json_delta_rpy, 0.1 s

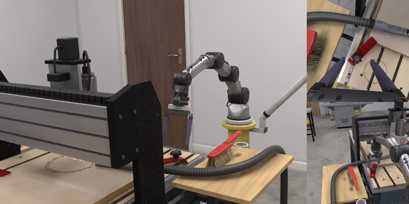R 650 29 974, 28 1 -96, 27 -96 7, 80. Camera 1885 838 1468, -79 -58 -22, -58 81 -5

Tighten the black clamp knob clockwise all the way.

{"arm": {"position": {"x": -6.1, "y": 0.0, "z": 12.5}, "rotation": {"roll": 0.0, "pitch": -3.7, "yaw": 0.3}}}
